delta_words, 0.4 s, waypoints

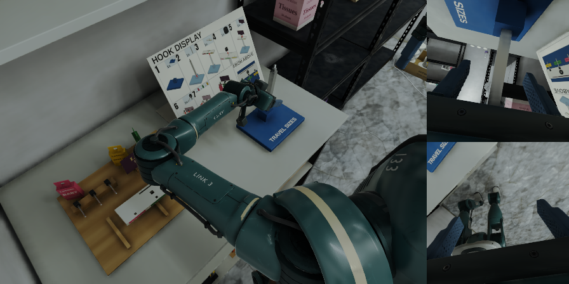R 468 381 501, 0 100 0, 96 0 28, 110. L 170 630 638, 57 60 56, -70 0 71, 79. Base. Camera 756, -2 81 58, 100 2 0

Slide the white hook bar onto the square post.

R right 0 L left 48 up 22 near 41 tipnear 4 tipleft 3 B500500500
